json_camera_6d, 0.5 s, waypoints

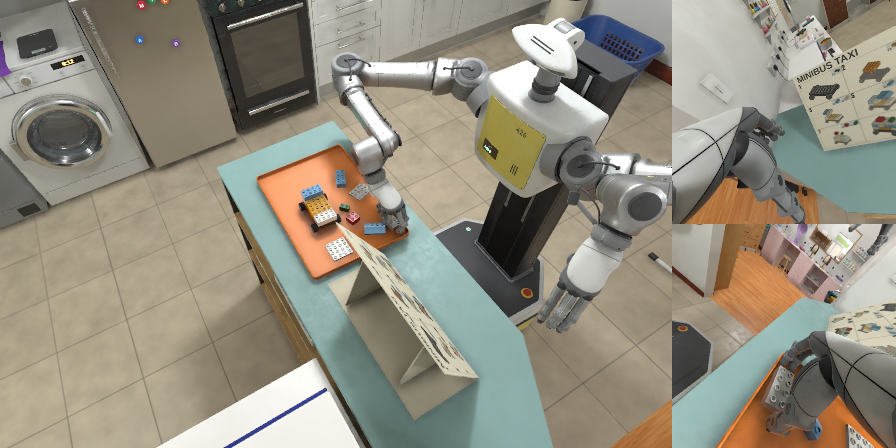R 170 -18 1342, 5 60 80, 59 63 -51, 76, tips 11 4 134, 26 97 135, 7 97 135, -11 43 71. L 446 146 868, 4 60 80, 60 -65 46, 104, tips 9 10 133, 25 -112 135, 6 -113 135, -11 -113 131. Base. Camera 1089, -5 -61 -79
{"right": {"position": [0.170, -0.018, 1.342], "rotation": [0.808, -0.491, 0.326, 0.588, 0.627, -0.511], "gripper": 0.076, "thumb": [0.011, 0.004, 0.134], "index": [0.026, 0.097, 0.135], "middle": [0.007, 0.097, 0.135], "ring": [-0.011, 0.043, 0.071]}, "left": {"position": [0.446, 0.146, 0.868], "rotation": [-0.796, -0.462, 0.392, 0.604, -0.650, 0.461], "gripper": 0.104, "thumb": [0.009, 0.010, 0.133], "index": [0.025, -0.112, 0.135], "middle": [0.006, -0.113, 0.135], "ring": [-0.011, -0.113, 0.131]}, "base": [0.000, 0.000, 0.000]}

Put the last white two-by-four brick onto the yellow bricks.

{"right": {"position": [0.170, -0.017, 1.344], "rotation": [0.807, -0.492, 0.326, 0.588, 0.627, -0.511], "gripper": 0.067, "thumb": [0.012, 0.008, 0.134], "index": [0.026, 0.092, 0.135], "middle": [0.007, 0.092, 0.135], "ring": [-0.011, 0.043, 0.070]}, "left": {"position": [0.446, 0.146, 0.868], "rotation": [-0.796, -0.461, 0.392, 0.604, -0.649, 0.462], "gripper": 0.104, "thumb": [0.009, 0.010, 0.133], "index": [0.025, -0.112, 0.135], "middle": [0.006, -0.113, 0.135], "ring": [-0.011, -0.113, 0.131]}, "base": [0.000, 0.000, 0.000]}
